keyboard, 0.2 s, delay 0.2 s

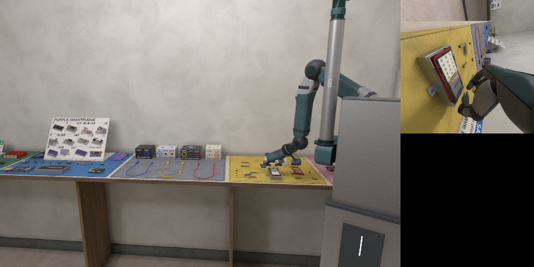R 406 514 1425, 10 78 62, -99 0 15, 10, tips 16 30 106, 17 65 109, 7 45 65. Base. Camera 1405, 0 22 98, 100 1 0

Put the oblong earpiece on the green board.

> r4 s1 x1 middle 0 0 1
